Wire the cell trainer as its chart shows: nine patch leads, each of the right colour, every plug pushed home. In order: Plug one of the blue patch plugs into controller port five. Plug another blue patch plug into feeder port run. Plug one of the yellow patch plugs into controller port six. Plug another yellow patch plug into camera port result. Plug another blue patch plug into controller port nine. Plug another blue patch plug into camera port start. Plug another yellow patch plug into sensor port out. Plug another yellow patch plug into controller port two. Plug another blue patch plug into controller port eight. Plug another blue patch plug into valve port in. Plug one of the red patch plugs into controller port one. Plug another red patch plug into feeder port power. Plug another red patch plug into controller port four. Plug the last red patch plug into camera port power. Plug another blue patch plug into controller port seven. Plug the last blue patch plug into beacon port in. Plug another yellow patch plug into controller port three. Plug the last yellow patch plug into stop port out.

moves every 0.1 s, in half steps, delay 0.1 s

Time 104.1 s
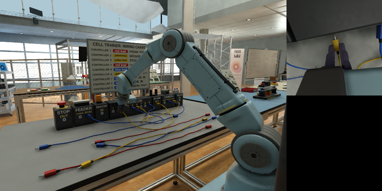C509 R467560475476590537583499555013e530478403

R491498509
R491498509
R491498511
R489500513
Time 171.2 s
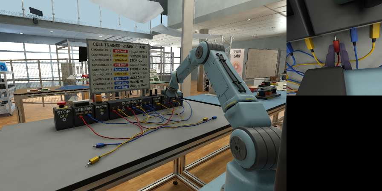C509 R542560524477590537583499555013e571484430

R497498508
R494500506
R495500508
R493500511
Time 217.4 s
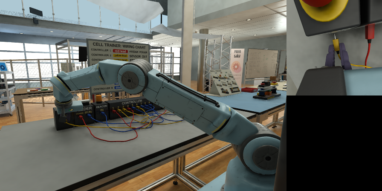C509 R407559435476589538583499556013e493505382

R495500508
R493498509
R493498509
R493500511
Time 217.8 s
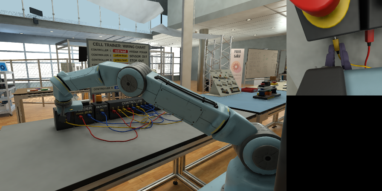C509 R406560437476590537583499556013e492507383

R493498511
R491498513502500502500
R489500515
R489500515
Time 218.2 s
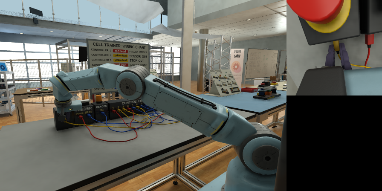C509 R405560438477590537583499555013e491510385

R491498515
R498500502500500502500
R500500500502498502500
hold
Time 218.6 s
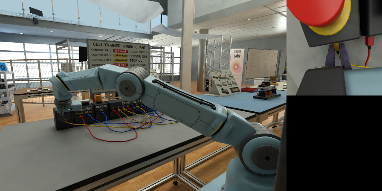C509 R405560438476590537583499555013e491511385

hold
R498500502
hold
R498498502502500502514
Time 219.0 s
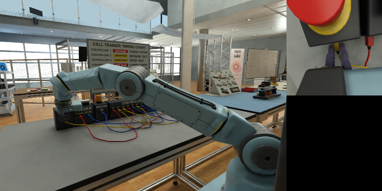C509 R405560438476590537583499555013e491511385

R498498502502500502508
hold
hold
R500498498
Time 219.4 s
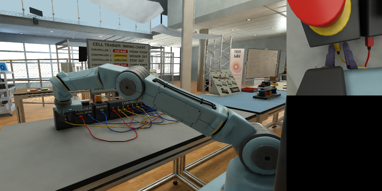C509 R405559438476589538583499555021e491510385

R500494496
R500486494
R502474494
R509458491
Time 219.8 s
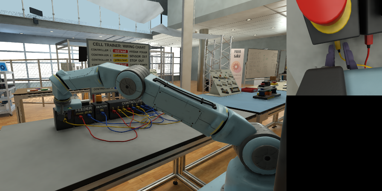C509 R405557437476589538583499555021e491510384

R521440484
R534430477500500500529
R548428472
R558432470
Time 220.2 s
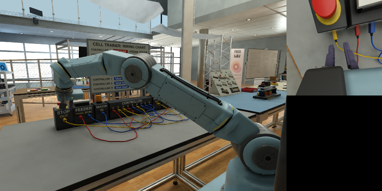C509 R410544434475589538583499555026e496500381

R566438471
R572444469
R574448469
R570454471
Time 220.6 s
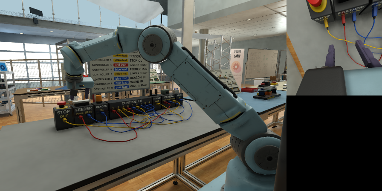C509 R425531427475589538583499555050e510481374

R562462475
R551472480
R535478485
R520488493
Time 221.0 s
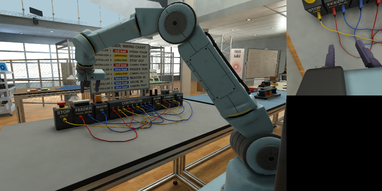C509 R438523422475589538583499555050e523470368

R510496497
hold
hold
hold
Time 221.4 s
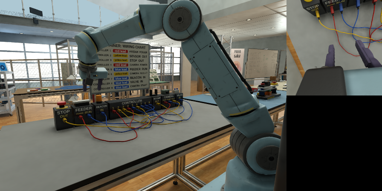C509 R440522421475589538583499555050e526468367

hold
hold
hold
hold
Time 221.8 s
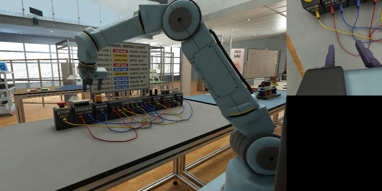C509 R440522421476589538583499555050e526468367

hold
hold
hold
hold
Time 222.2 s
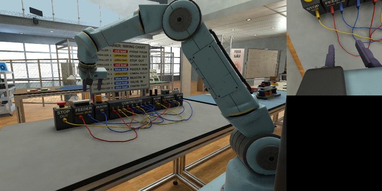C509 R440522421476589538583499555050e526468367

done
